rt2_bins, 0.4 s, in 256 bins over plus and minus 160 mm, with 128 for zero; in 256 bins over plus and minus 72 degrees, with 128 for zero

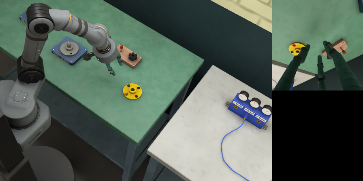R 510 -137 101, 31 -8 -95, -3 100 -9, 54. Base. Camera -291 -707 1401, 49 26 -83, 59 -80 9

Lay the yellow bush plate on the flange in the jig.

0 127 77 112 135 145 107 148 128 128 128
